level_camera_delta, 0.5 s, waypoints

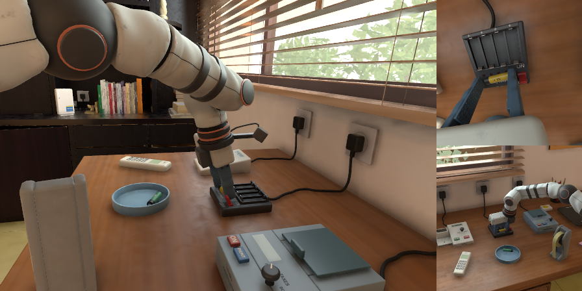R 32 247 520, 26 96 10, 35 0 -94, 55. Camera 283, 1 27 96, 100 -4 0

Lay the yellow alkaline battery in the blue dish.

R500500499500500500490
